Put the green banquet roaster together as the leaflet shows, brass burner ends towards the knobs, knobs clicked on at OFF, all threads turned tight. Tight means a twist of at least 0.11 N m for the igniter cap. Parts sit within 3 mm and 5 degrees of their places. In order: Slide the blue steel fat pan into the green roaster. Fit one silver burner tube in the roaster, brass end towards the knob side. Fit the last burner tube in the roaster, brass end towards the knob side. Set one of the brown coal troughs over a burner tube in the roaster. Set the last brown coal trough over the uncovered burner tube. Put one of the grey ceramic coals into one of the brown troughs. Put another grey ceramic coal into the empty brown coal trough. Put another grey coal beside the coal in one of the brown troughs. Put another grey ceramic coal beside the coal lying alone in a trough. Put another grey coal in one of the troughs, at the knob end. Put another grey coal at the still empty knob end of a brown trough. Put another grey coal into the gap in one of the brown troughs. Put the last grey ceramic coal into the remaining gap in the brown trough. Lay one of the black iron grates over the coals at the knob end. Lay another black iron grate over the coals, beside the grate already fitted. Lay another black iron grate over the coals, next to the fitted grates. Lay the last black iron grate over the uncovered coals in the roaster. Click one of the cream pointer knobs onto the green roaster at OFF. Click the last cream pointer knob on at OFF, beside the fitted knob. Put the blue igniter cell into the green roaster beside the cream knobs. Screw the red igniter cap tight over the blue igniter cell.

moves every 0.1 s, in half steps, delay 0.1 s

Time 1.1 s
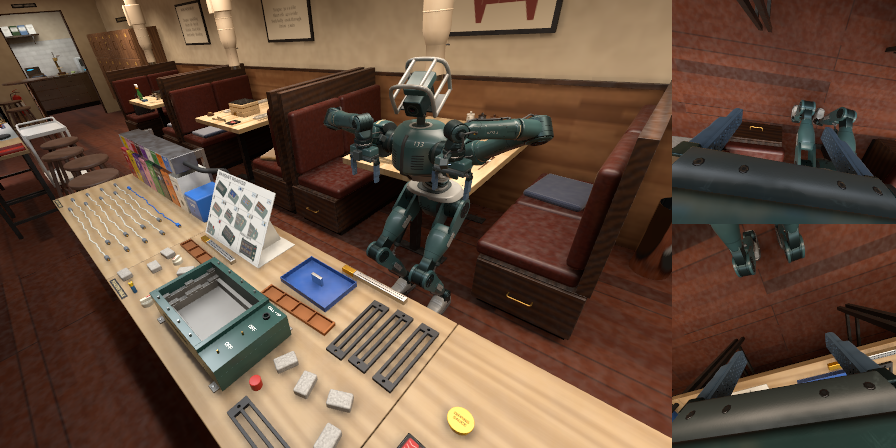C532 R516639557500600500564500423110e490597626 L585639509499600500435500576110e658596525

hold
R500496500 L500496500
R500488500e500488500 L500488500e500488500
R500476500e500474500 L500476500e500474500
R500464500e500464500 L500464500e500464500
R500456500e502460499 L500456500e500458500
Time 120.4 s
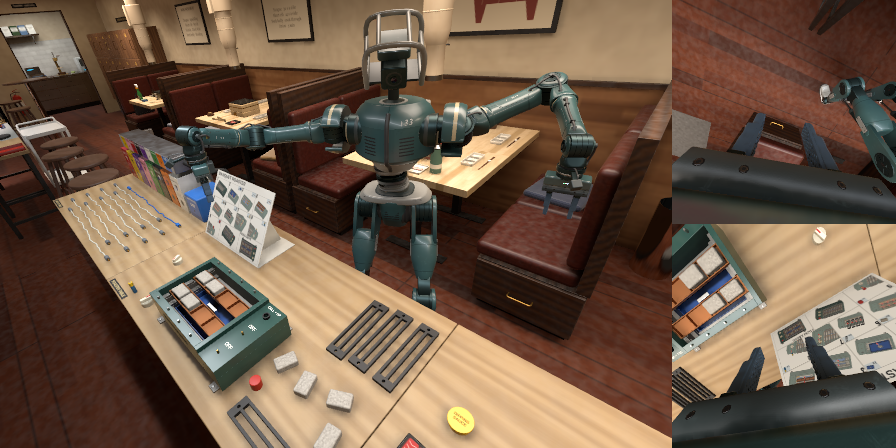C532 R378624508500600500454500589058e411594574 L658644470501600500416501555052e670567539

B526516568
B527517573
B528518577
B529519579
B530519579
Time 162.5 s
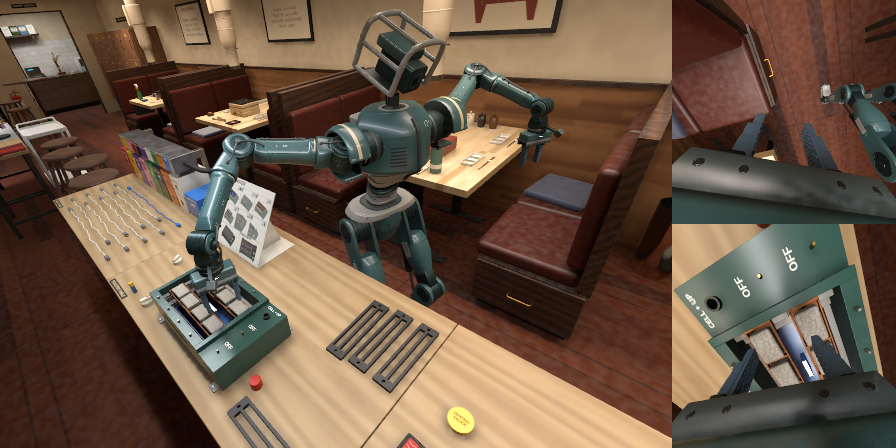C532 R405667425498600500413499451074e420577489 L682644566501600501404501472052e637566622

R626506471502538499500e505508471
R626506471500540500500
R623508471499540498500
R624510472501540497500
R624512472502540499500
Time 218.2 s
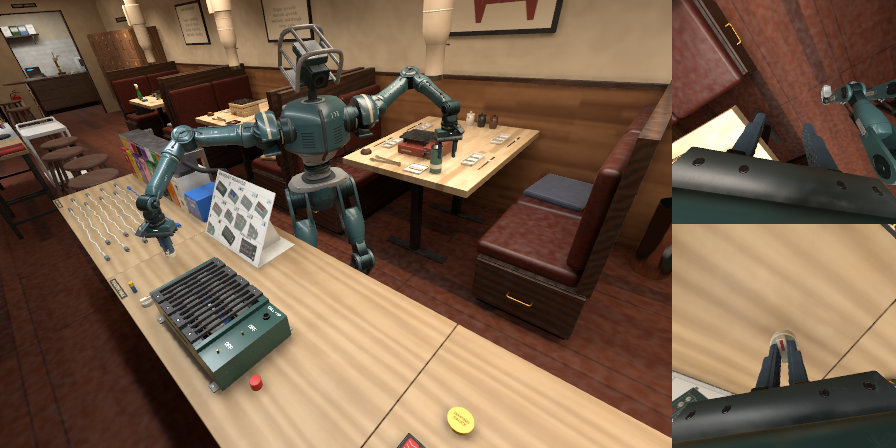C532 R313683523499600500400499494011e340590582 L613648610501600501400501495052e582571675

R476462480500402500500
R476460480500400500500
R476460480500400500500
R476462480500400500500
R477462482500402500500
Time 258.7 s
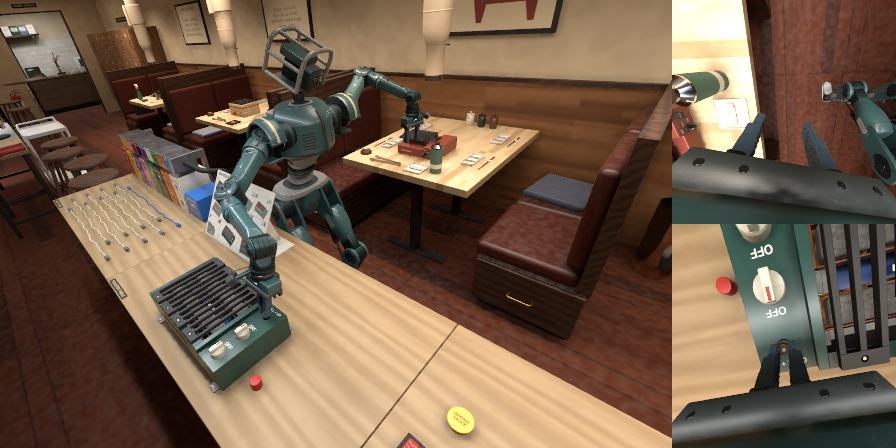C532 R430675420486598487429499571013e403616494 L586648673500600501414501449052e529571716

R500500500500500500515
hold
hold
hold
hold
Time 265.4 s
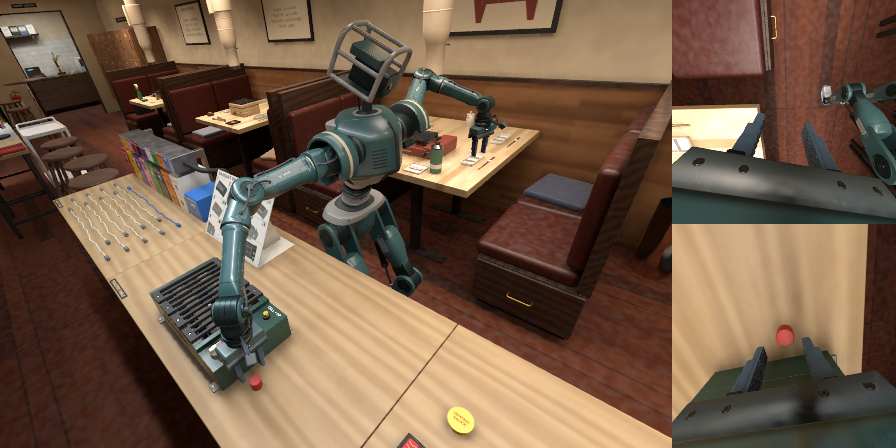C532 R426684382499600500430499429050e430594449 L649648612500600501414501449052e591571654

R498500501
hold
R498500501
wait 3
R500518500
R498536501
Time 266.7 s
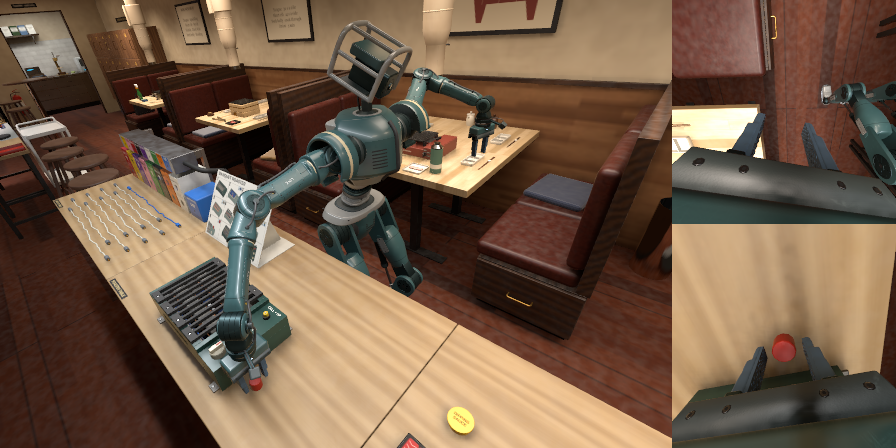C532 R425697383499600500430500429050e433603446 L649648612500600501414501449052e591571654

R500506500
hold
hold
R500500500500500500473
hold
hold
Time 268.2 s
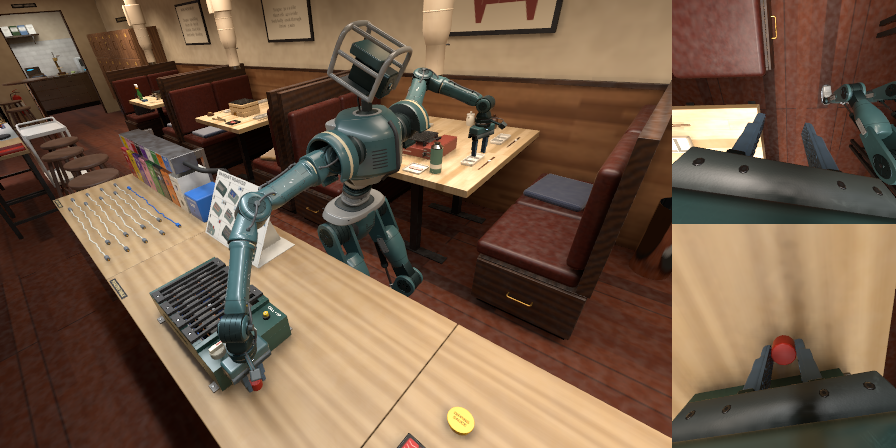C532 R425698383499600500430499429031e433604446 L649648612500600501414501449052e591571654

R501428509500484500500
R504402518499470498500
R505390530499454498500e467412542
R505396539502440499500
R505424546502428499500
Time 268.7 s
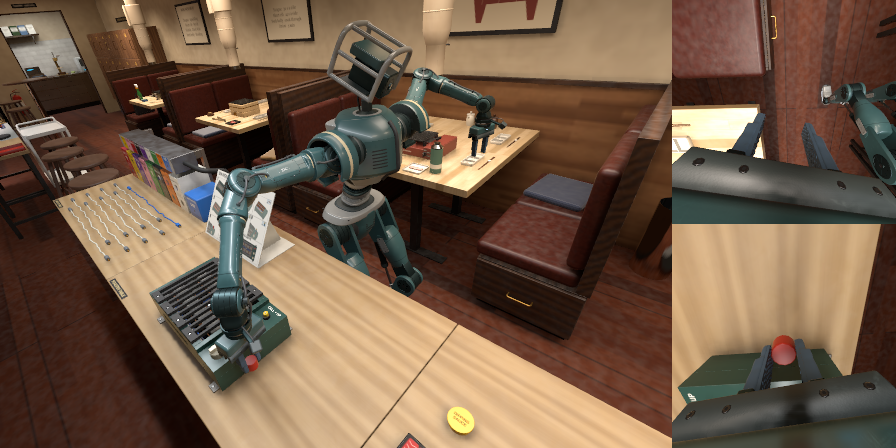C532 R426678386499600499446499416031e427587452 L649648612500600501414501449052e591571654

R507452550501420502500
R509474556500412500500
R509486560502406499500
R509494560502402499500
R508500561500402500500
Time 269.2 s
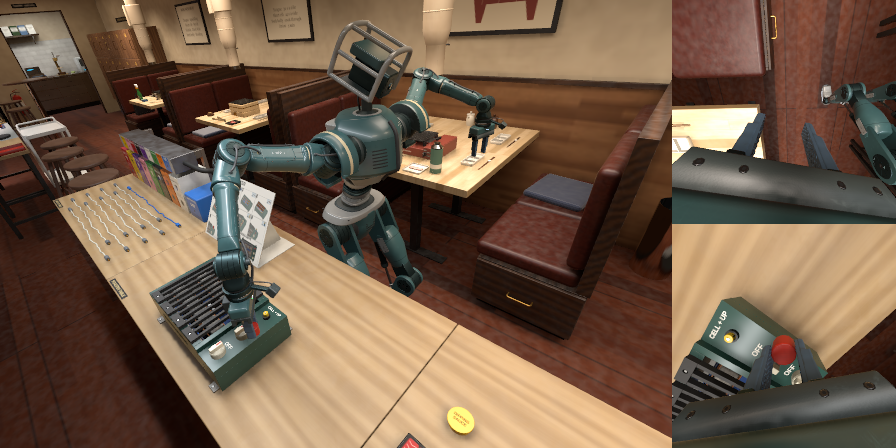C532 R428665400499600499519499402031e422572465 L649648612500600501414501449052e591571654

R508500561500402500500e482486547
R508500559500406500500e482490547
R508500551500418500500
R507500541501432502500
R504500528503454501500
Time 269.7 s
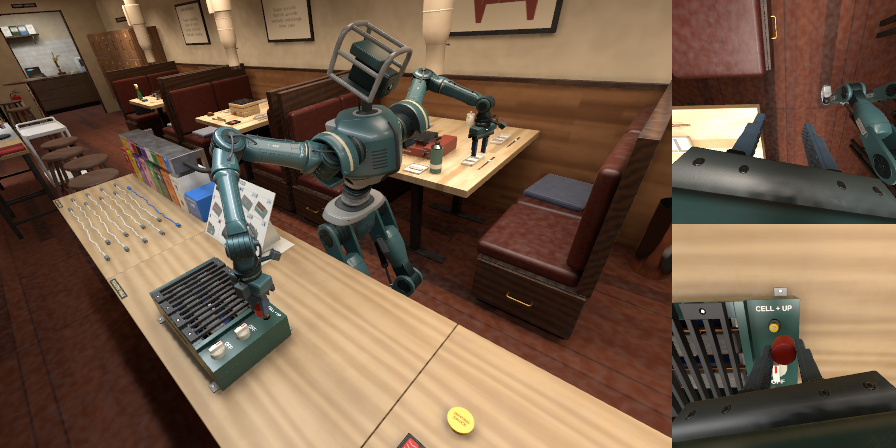C532 R430665416499600499587500451031e418568477 L649648612500600501414501449052e591571654

R502500515502474499500
R500500507500488500500
R499500503500494500500
hold
hold
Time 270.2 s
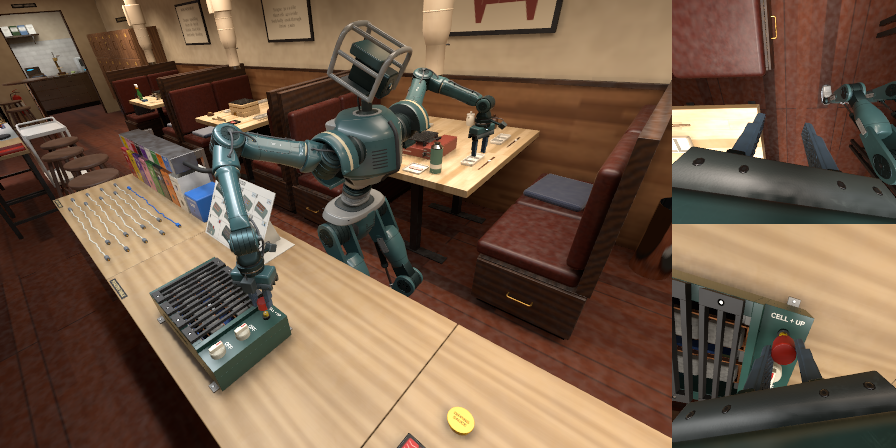C532 R431665421499600500597501474031e417567480 L649648612500600501414501449052e591571654

hold
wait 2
R500512500
R498526501
R498534501
R498534501
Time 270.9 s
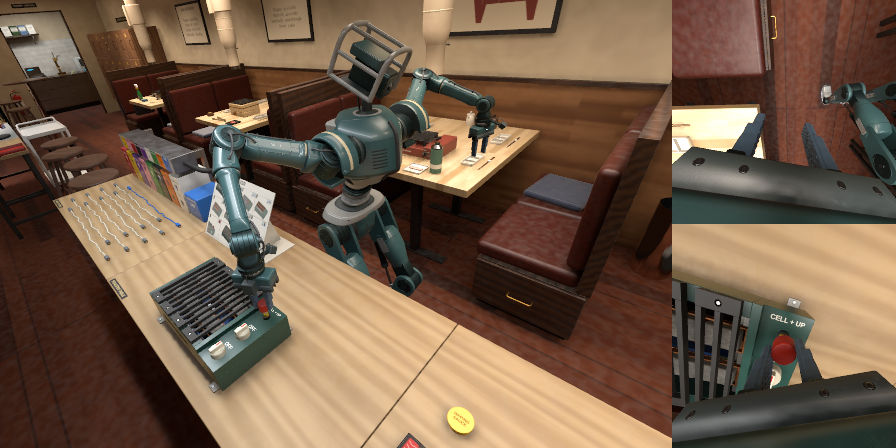C532 R431668420500600500597500475031e417568478 L649648612500600501414501449052e591571654

R500526500
R500516500
R500508500
R500504500
R500502500
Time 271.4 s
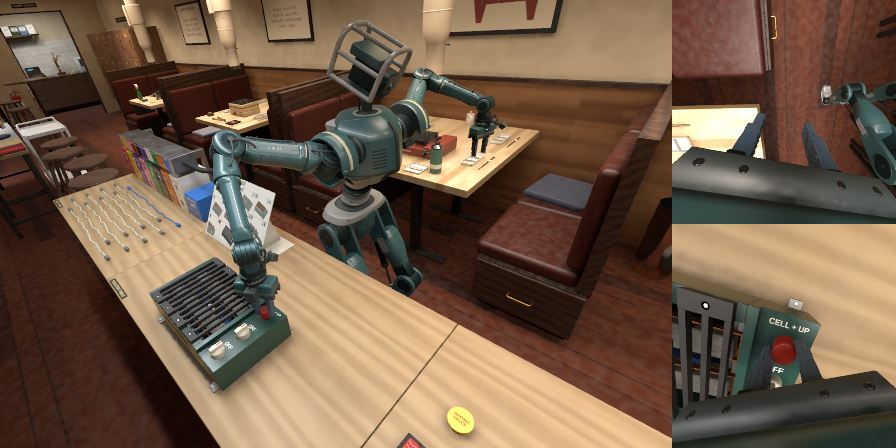C532 R430674421499600500597501475031e417570476 L649648612500600501414501449052e591571654

hold
hold
R500500500500520500500
R500500500500558500500
R500502500500586500500
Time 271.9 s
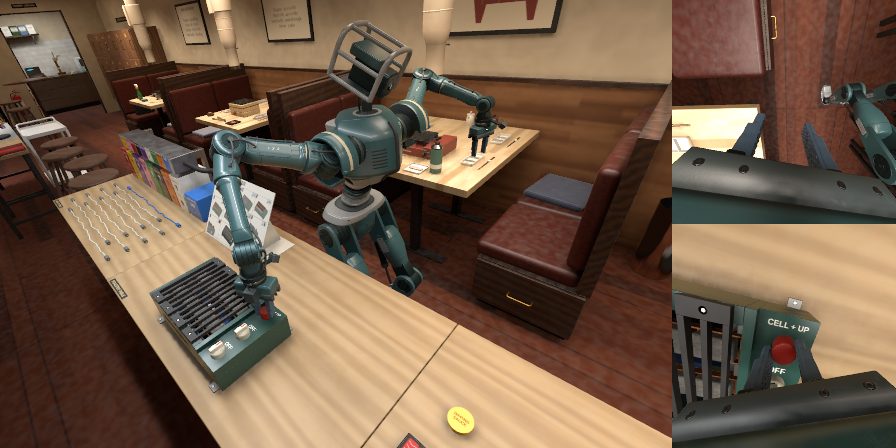C532 R430674420499600500593501464031e417570475 L649648612500600501414501449052e591571654

R500504500500594500500
R500504500500594500500
R500504500500594500500
R500504500500596500500
R500502500500596500500
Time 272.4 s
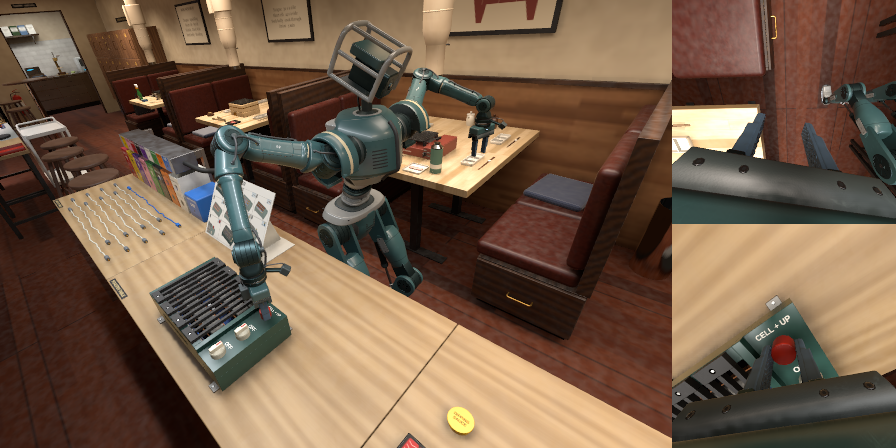C532 R430674420499600500532500405031e420566472 L649648612500600501414501449052e591571654

R500502500500594500500
R500502500500594500500
R500502500500596500500
R500502500500596500500
R500502500500594500500
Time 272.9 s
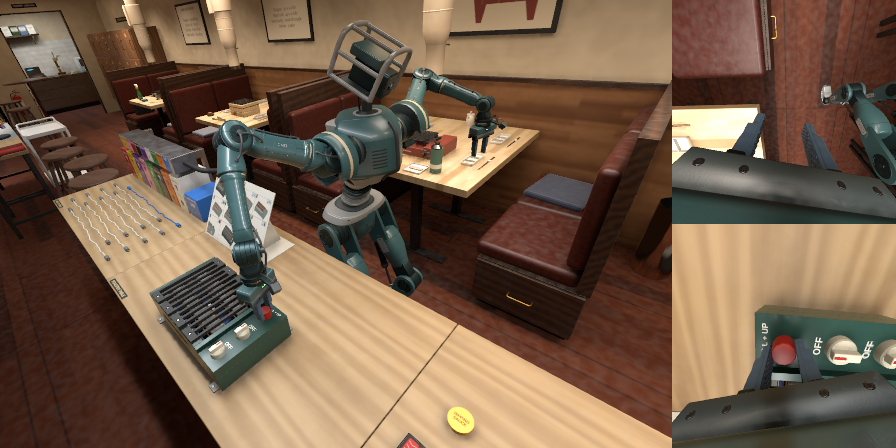C532 R430674421499600500447499415031e425562468 L649648612500600501414501449052e591571654

R500502500500594500500
R498502501500596500500
R498502501500596500500
R498502501500594500500
R497502499500594500500
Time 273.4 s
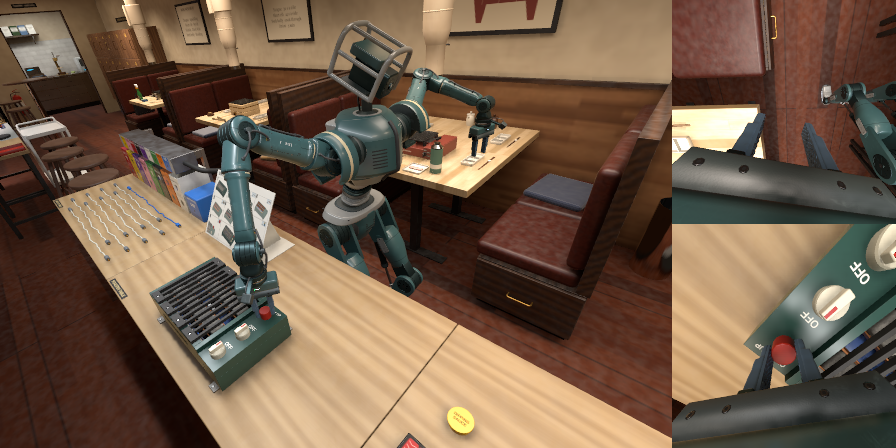C532 R431674421499600499401499487031e431558463 L649648612500600501414501449052e591571654

R497502499500596500500
R496502500500594500500
R496502500500594500500
R496502500499594498500
R496502500499596498500
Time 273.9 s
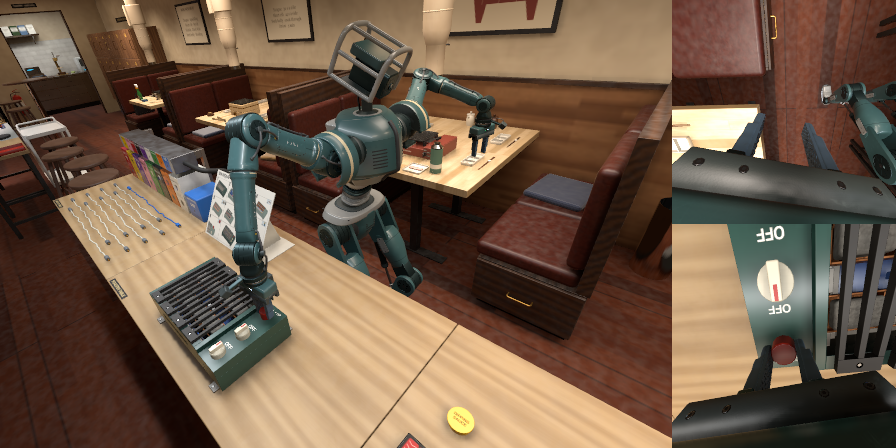C532 R431674420499600500426500568031e438555458 L649648612500600501414501449052e591571654

R494502501500596500500
R494502501500594500500
R494500501500594500500
R494502501500594500500
R492502503500596500500
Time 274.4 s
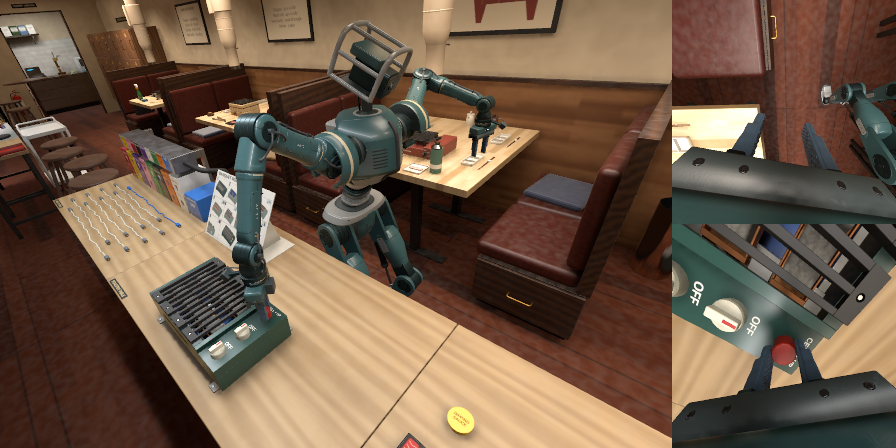C532 R431674420500600499506501600031e446554453 L649648612500600501414501449052e591571654

R492502503500596500500
R492500503500594500500
R492502503501592502500
R493502504501568502500
R493502504501530502500
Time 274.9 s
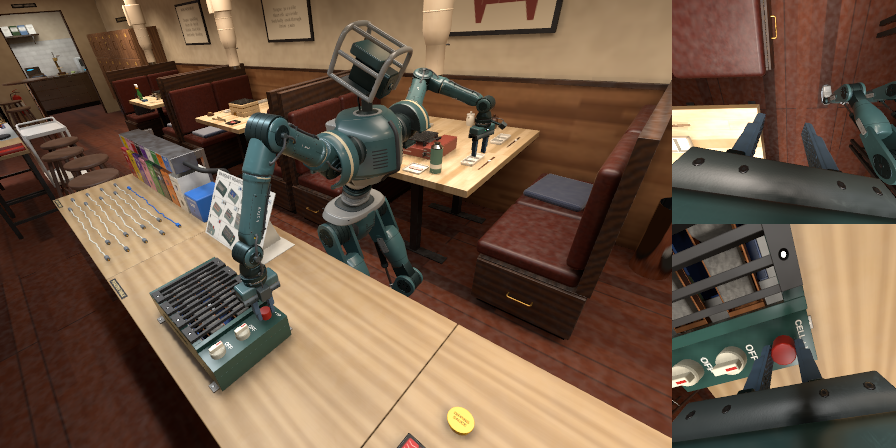C532 R431674420500600499579501561031e453554448 L649648612500600501414501449052e591571654

hold
hold
R500500500500500500500
hold
hold
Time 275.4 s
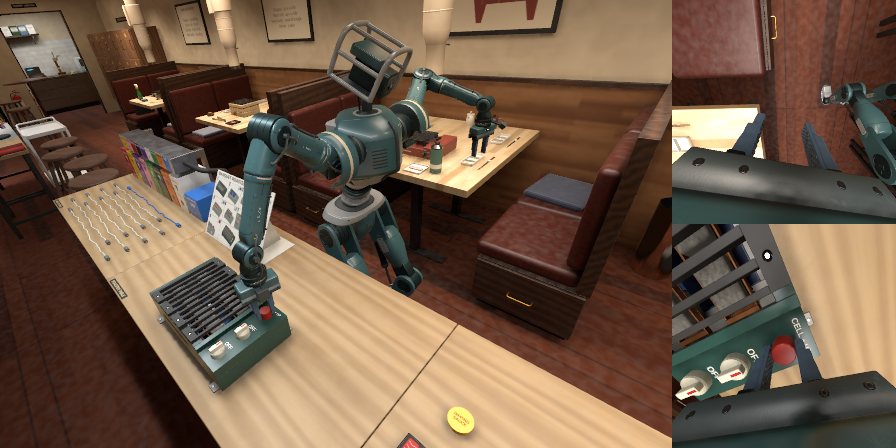C532 R431674420500600499584501555031e455554447 L649648612500600501414501449052e591571654

R498500501
R498500501500498500510
R498500501500500500508
R500500500500500500500
hold
R500500500500490500500
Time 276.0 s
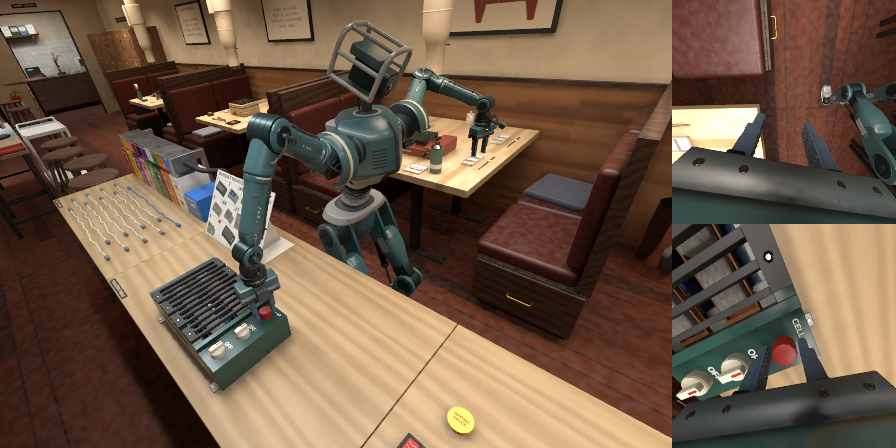C532 R431674420500600499583501555039e454554447 L649648612500600501414501449052e591571654

R497500502501452502500
R495502503501410502500
R497502502500390500500
R498500501500388500500
R500500500500386500500
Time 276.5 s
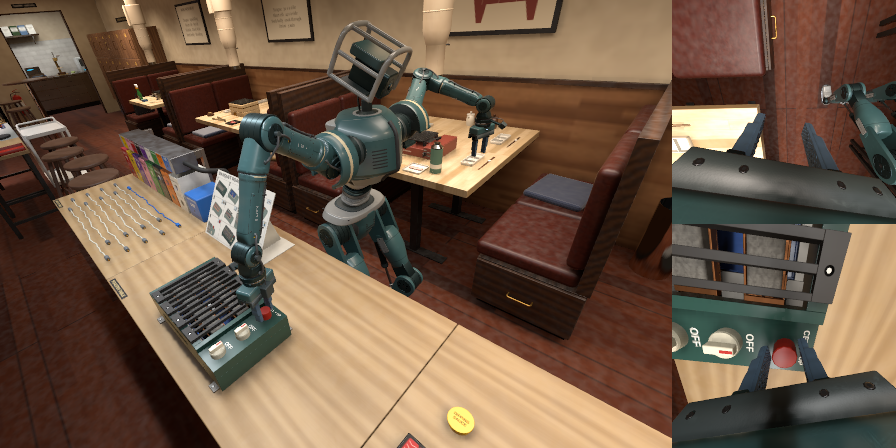C532 R430675421500600499532501595039e450554450 L649648612500600501414501449052e591571654

R502500499500386500500
R500500500500386500500
R500500500500386500500
R500500500500388500500
R500500500498388501500
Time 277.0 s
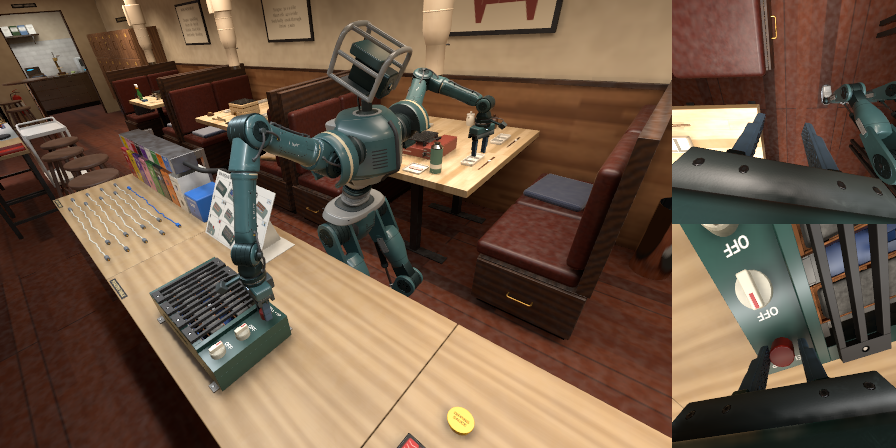C532 R430675421500600500433500574039e441555456 L649648612500600501414501449052e591571654

R502500499498386501500
R503500501500386500500
R502500499500386500500
R500500500498388501500
R500500500498388501500
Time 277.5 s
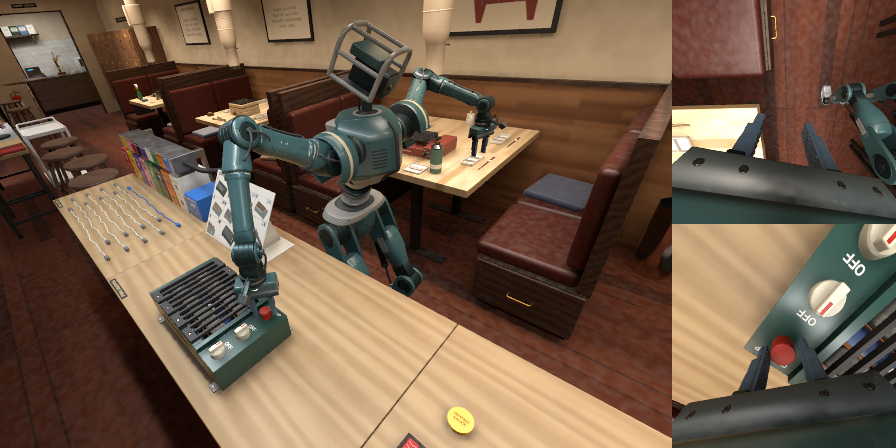C532 R430675421500600500403500477039e432558462 L649648612500600501414501449052e591571654

R500500500500386500500
R500500500500386500500
R500500500500388500500
R502500499500388500500
R502500499500386500500
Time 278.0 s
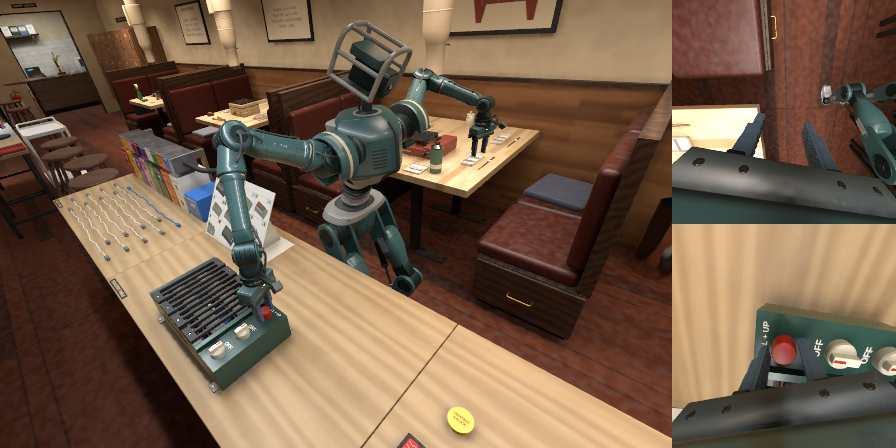C532 R430675421500600500472499404039e425562468 L649648612500600501414501449052e591571654

R500500500498386501500
R500500500498394501500
R500500500500434500500
R500500500501476502484
hold
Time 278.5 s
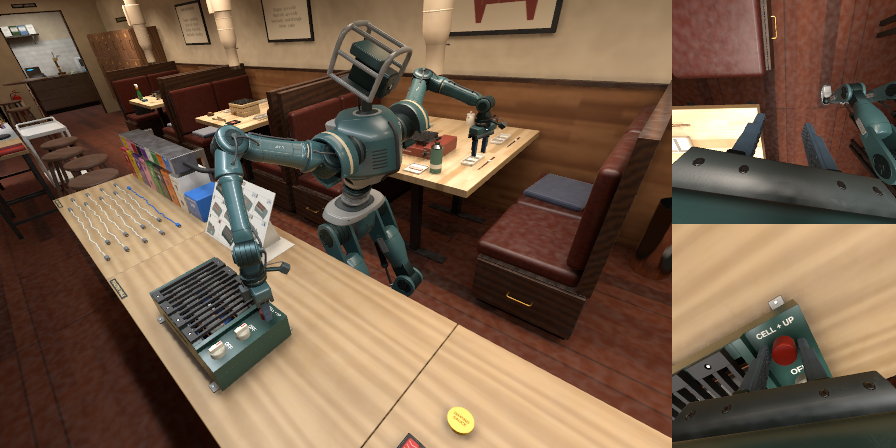C532 R430675421500600500551500414039e421566472 L649648612500600501414501449052e591571654

R500500500500500500500
hold
hold
hold
R501500502500548500500
R501500502500596500500e511490491
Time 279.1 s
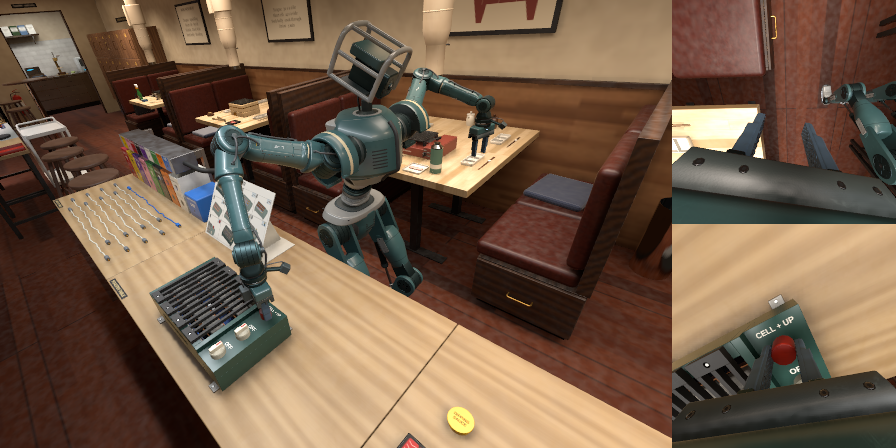C532 R430675420499600499548500412031e421566472 L649648612500600501414501449052e591571654

R499500503502614499500
R498500501501614497500
R498500501500616500500
R498500501500616500500
R498500501502616499500
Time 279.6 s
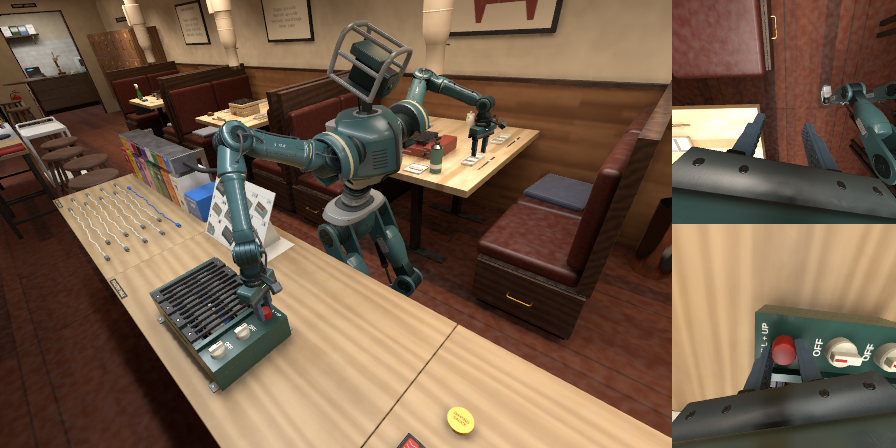C532 R430675421499600499448499415031e425562468 L649648612500600501414501449052e591571654

R498502501502616499500
R498502501502614499500
R498502501502614499500
R497502502502616499500
R497502502502616499500
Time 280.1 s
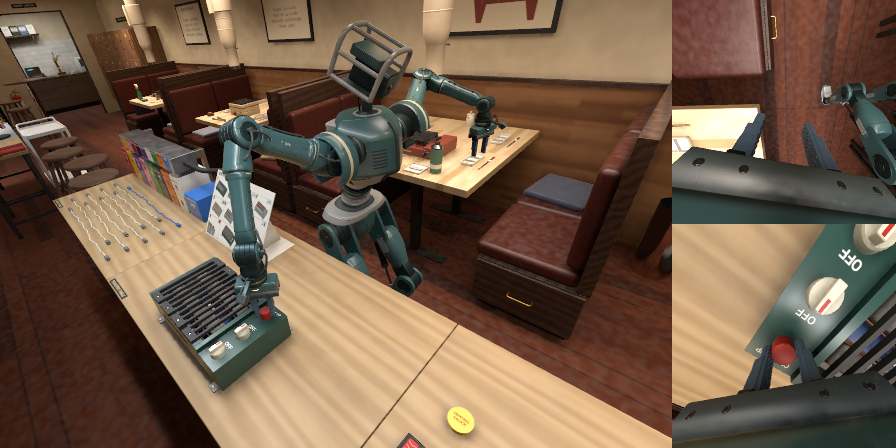C532 R431675421499600499400499504031e432558462 L649648612500600501414501449052e591571654

R496502500502616499500
R496502500502616499500
R494502501500616500500
R494500501500616500500
R494500501500614500500
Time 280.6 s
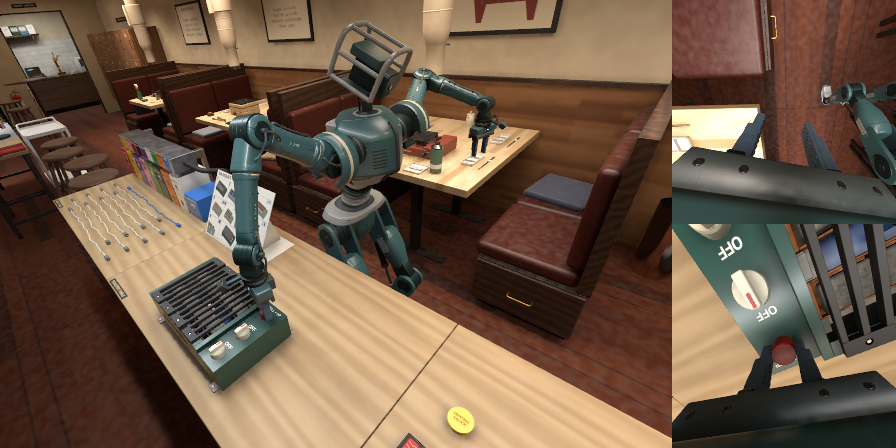C532 R431675420500600500456500590031e441555456 L649648612500600501414501449052e591571654

R492500503500614500500
R492500503500616500500
R492500503501616502500
R492500503501616502500e529502479
R492500505501608502500
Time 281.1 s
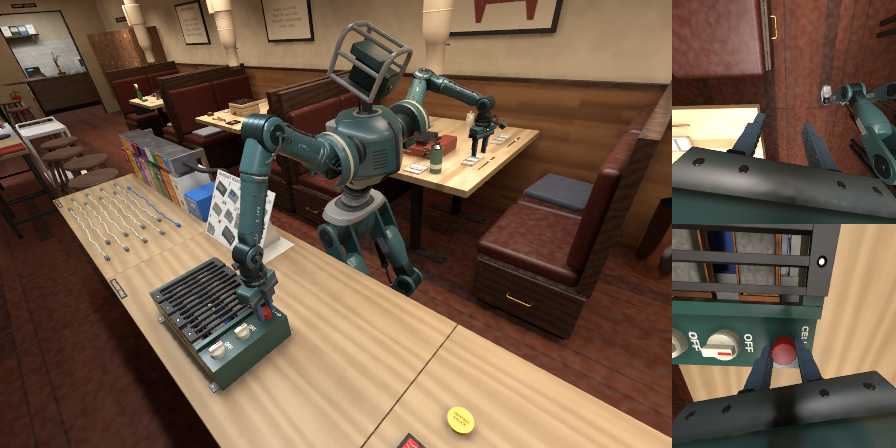C532 R431675420500600499557501582031e450554450 L649648612500600501414501449052e591571654

R492500505503568501500
hold
R492500505500504500500
hold
hold
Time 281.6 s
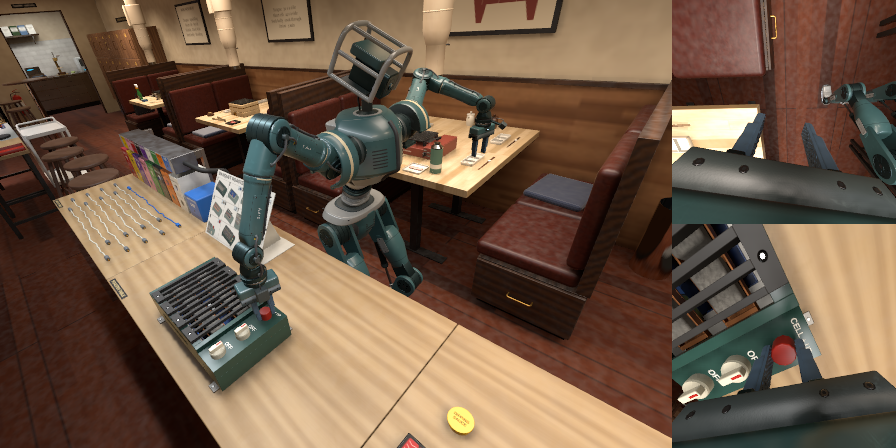C532 R431675420500600499586501552031e454554447 L649648612500600501414501449052e591571654

R498500501500500500500
hold
hold
R498500501
R500500500500500500500
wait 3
R500500500500500500510
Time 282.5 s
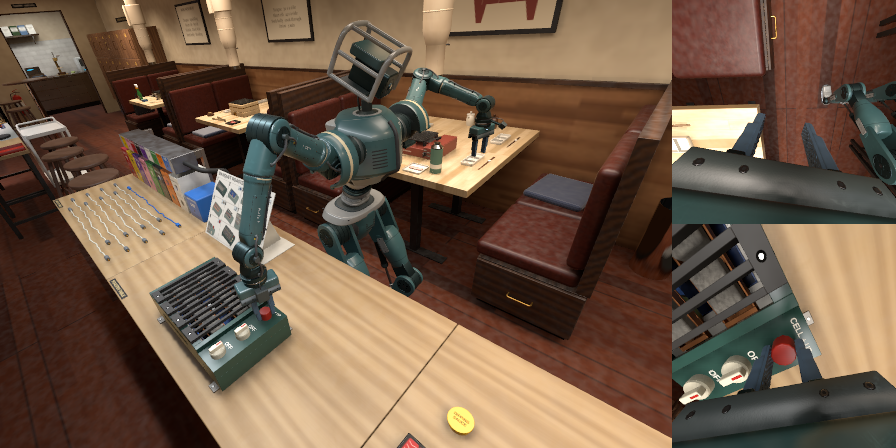C532 R431675420500600499586501551031e454554447 L649648612500600501414501449052e591571654

R500500500500500500508
hold
hold
R500500500500498500500
R498500501503468501500
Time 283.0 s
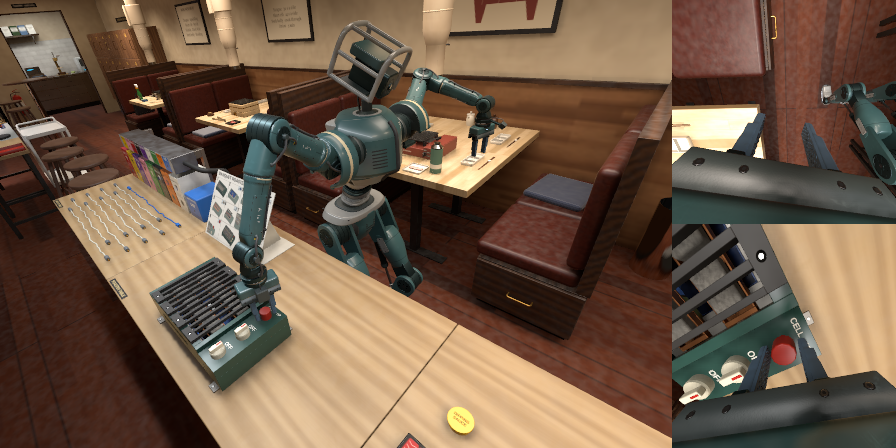C532 R431675420500600499586501551039e454554447 L649648612500600501414501449052e591571654

R495500503503422501500
R495500503500392500500
R497500502498386501500
R500500500500386500500
R502500499500386500500
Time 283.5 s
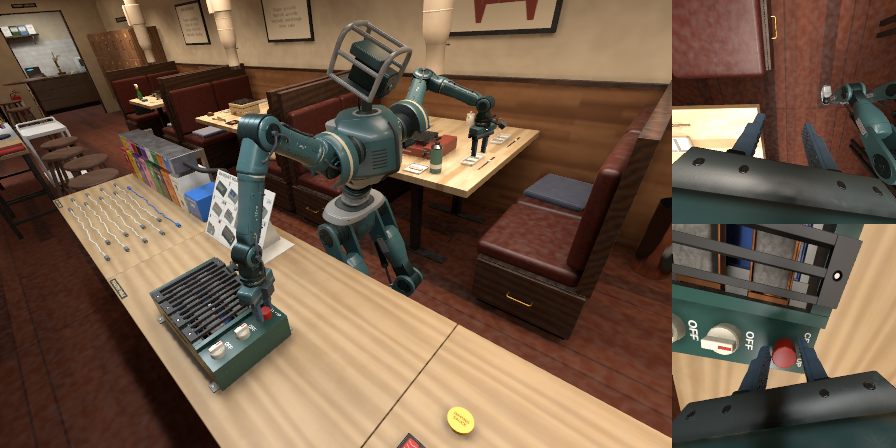C532 R430675421499600499523501597039e448554451 L649648612500600501414501449052e591571654

R500500500500386500500
R500502500500384500500
R502500499498384501500
R500500500498386501500
R500500500500386500500
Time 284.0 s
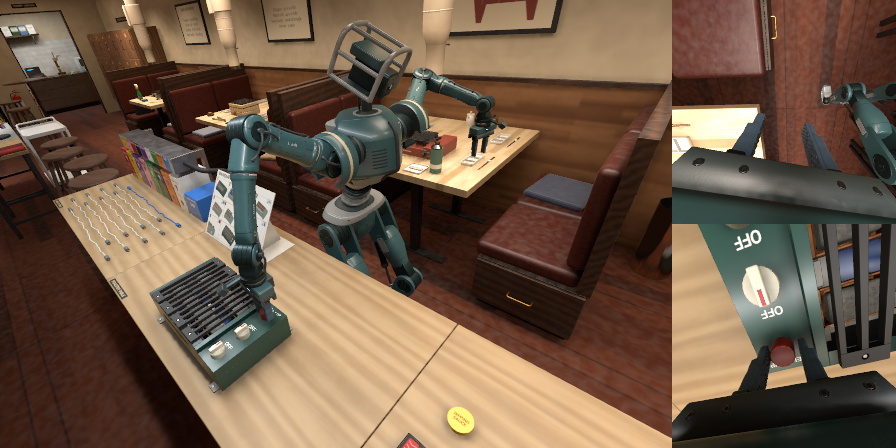C532 R430675420499600499425500566039e439555457 L649648612500600501414501449052e591571654

R500500500500386500500
R500500500500386500500
R502500499500386500500
R502500499498386501500
R500500500498384501500
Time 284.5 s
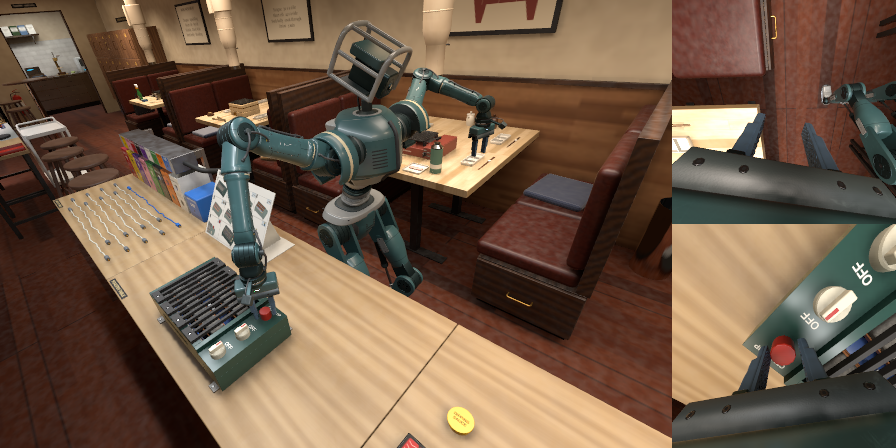C532 R430675420500600500406500467039e431559463 L649648612500600501414501449052e591571654

R501500502500384500500
R500500500500386500500
R500500500500386500500
R500500500500384500500
R502500499500384500500
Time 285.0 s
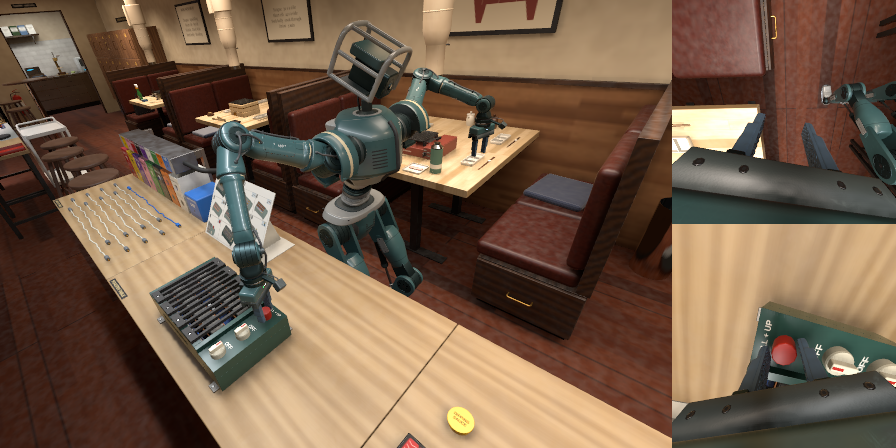C532 R430675421500600500484500401039e424563469 L649648612500600501414501449052e591571654

R500500500498386501500
R500500500498416501500
R500500500500460500484
hold
hold
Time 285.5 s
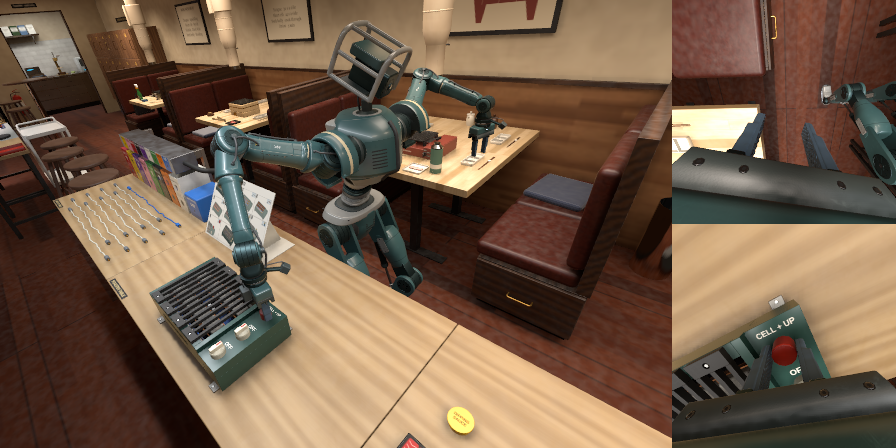C532 R430675421500600499553500415031e420566472 L649648612500600501414501449052e591571654

hold
hold
hold
R500500500500548500500e502498496
R500500500502596499500
R498500501502614499500
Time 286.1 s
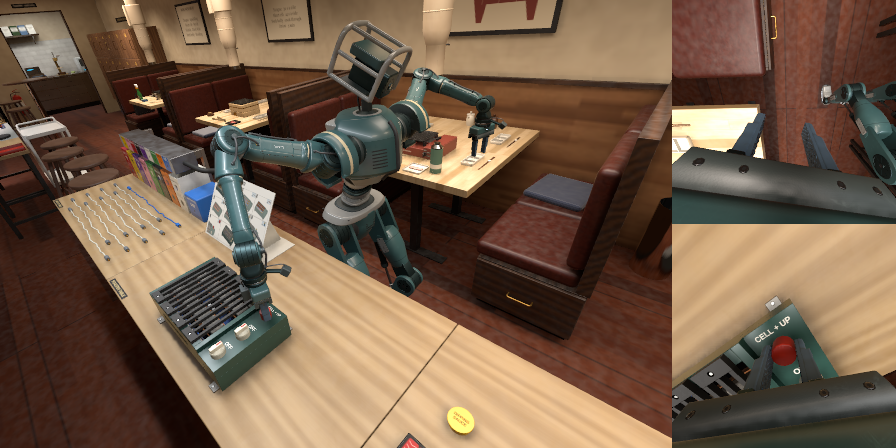C532 R430675421500600499531499405031e421566472 L649648612500600501414501449052e591571654

R498500501500614500500
R498500501502616499500
R498500501502616499500
R498500501502616499500
R498500501502616499500
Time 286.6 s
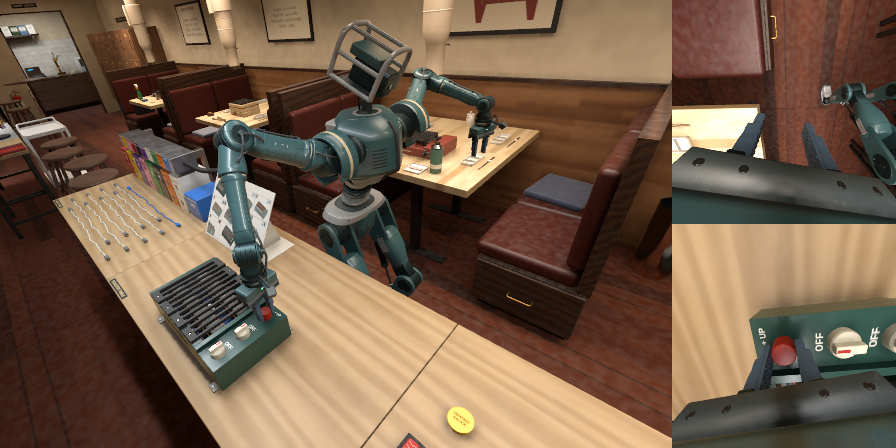C532 R431675420499600499432499427031e426562467 L649648612500600501414501449052e591571654

R498500501502616499500
R498500501502616499500
R497500502502616499500
R497500502502616499500
R497500502502616499500
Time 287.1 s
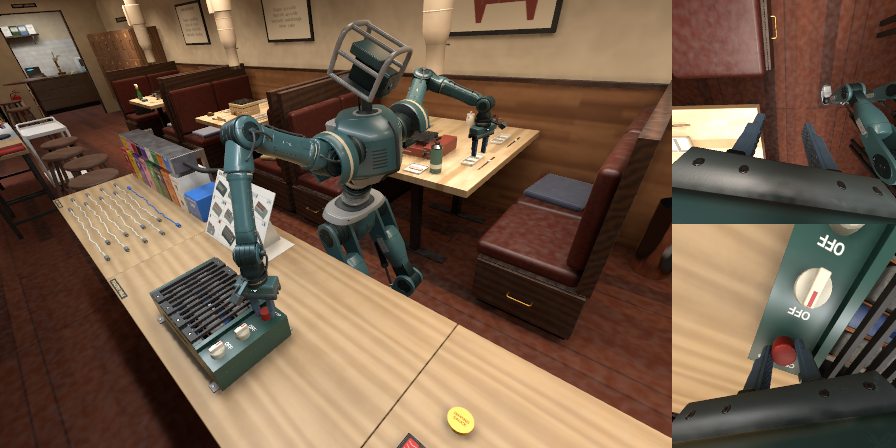C532 R431675420499600499403499525031e434557461 L649648612500600501414501449052e591571654

R497500502502614499500
R497500502502614499500
R497500502500616500500
R495500503500616500500e525496484
R495500503500616500500
